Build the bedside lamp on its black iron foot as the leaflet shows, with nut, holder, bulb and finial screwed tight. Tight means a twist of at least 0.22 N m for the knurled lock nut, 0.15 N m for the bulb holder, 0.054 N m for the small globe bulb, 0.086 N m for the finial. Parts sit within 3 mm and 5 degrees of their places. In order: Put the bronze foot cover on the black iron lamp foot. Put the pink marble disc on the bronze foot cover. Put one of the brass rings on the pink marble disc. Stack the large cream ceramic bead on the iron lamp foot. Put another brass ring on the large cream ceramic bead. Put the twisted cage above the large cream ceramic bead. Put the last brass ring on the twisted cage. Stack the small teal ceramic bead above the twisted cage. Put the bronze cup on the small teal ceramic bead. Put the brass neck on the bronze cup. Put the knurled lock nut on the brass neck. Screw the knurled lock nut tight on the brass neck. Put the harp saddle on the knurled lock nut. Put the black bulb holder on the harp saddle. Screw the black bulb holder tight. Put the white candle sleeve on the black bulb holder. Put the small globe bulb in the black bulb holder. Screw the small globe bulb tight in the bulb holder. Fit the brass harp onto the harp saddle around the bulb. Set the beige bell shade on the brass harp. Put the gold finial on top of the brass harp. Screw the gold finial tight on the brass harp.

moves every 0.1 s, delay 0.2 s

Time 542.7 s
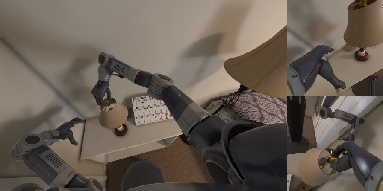C551 R442615337500600500454500411022t515526625i524562626m506563625r490541566l479539559e516570323 L401646302521598503514500401096t515522617i521385620m504383619r488383615l472387596e445632234

R504499497500542500500t501510498i500498499m500495499
R504499497499544501500t502510498i499497499r500500497l501500497
R502499496500544501500t501510498i499495499m499494499r500500497l501501497e537509503
R501500496500544500500t502511497m499493498
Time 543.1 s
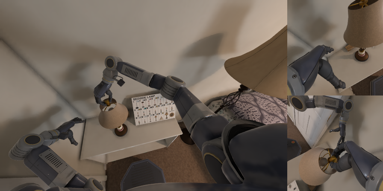C551 R442615336501600501416501445019t515528625i524563625m507562625r490541563l479539558e530576327 L401646302521598503514500401096t515522617i521385620m504383619r488383615l472387596e445632234

R501500497500544500500t502512496i499494498r500500497l500500498
R501500498499544501500r500500497l500500498
R501500498499544501500l500500498
R501500499500544500500r500501497l500501498
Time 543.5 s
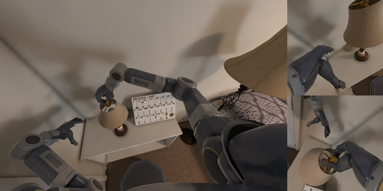C551 R443615336501600501400501501019t515528625i524562625m506561626r490541561l479540555e544579328 L400646302521598503514500401096t515522617i521385620m504383619r488383615l472387596e445632234

R501499499500544499500e480492501
R500499499500544499500
R500499499500545499500t501513497r499501499l500501499
R501499499500545499500e460496494
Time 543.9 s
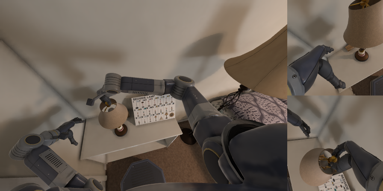C551 R443615335500600500422500562019t515528624i524562625m506561625r490541557l479540552e541577328 L400646302521598503514500401096t515522617i521385620m504383619r488383615l472387596e445632234

R501499499500544499500
R502499499500541499500e460496489
R502499498500526499500
R502499498500510499500
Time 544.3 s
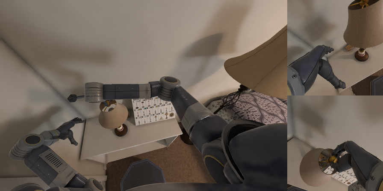C551 R443615336499600500484500599019t515528624i524562625m506561625r490542557l478541552e526576326 L400646302521598503514500401096t515522617i521385620m504383619r488383615l472387596e445632234

hold
hold
hold
hold
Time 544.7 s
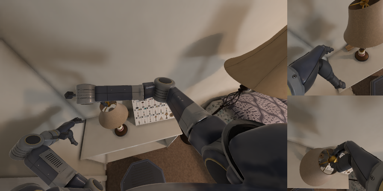C551 R443615336500600500500500600019t515528624i524562625m506561625r490542557l478541552e520575324 L401646302521598503514500401096t515522617i521385620m504383619r488383615l472387596e445632234

Rt501506499i499497500m500497499
R501499499t500499500i500499500m500499500 Li500497497
Rt500499500i500501500m500502500 Li500497497
R501500499500497500500t500498500i500503500m500503500 Li500497497
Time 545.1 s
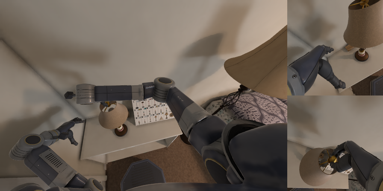C551 R443615336500600500500500600019t515527624i524563625m506561626r490542557l478541552e519575324 L400647302521598503514500401096t515522617i521385620m504383619r488383615l472387596e445632234

R501500499500480500500t500497500i500505500m500504500 Li500496497
R502500499500461500500t500494500i500507500m500510500r500500502l500500502e538501512 Li500496497
R503499499500453501500t500497500r500500504l500499504 Li500496497
R503499499500452501500r500499503l500499503e543501508 Li500496497
